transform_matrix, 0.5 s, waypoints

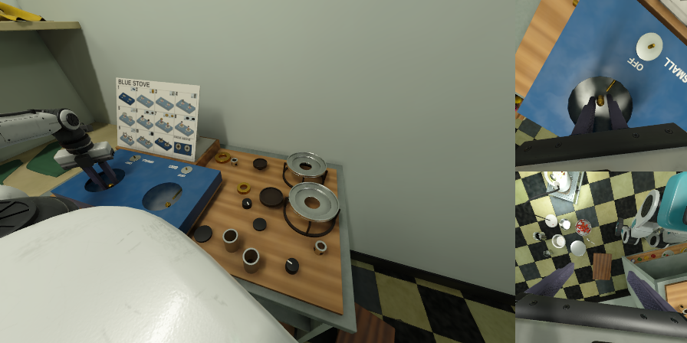R 220 -380 210, 0 0 -100, 0 100 0, 128. L 124 764 56, -1 0 -100, 92 -39 -1, 27. Base. Head 40 41. Camera 134 54 521, 57 48 -66, 64 -76 0
right matrix: -1.000 0.000 0.000 0.220 0.000 1.000 0.000 -0.380 0.000 0.000 -1.000 0.210; gripper: 0.128
left matrix: 0.390 0.921 -0.008 0.124 0.921 -0.390 -0.001 0.764 -0.004 -0.007 -1.000 0.056; gripper: 0.027
base: 0.000 0.000 0.000
head: 0.700 0.720

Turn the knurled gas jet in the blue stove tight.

right matrix: -1.000 0.000 0.000 0.220 0.000 1.000 0.000 -0.381 0.000 0.000 -1.000 0.210
left matrix: 0.017 1.000 -0.008 0.123 1.000 -0.017 -0.004 0.763 -0.004 -0.008 -1.000 0.056; gripper: 0.026
